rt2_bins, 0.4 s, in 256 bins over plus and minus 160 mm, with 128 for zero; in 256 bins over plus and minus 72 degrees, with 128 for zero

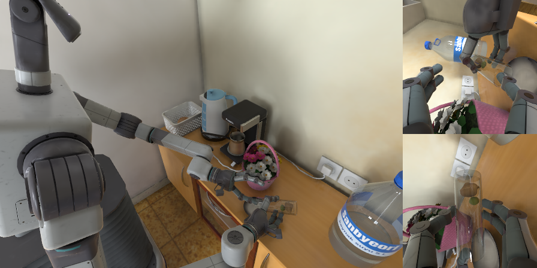R 635 -414 70, 96 8 -25, -20 -44 -88, 41, tips 0 -31 145, 12 28 146, -12 26 146. L 603 -346 118, 44 -89 -9, -14 3 -99, 100, tips 0 59 145, 12 -58 147, -12 -58 147. Camera 220 -609 775, 42 64 -64, 79 -61 -8

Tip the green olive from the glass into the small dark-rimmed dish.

0 127 129 133 120 124 127 202 128 128 128 128 128 128 128 128 128 128 128 127 128 128 128 53 128 128 128 128 128 128 128 128 128
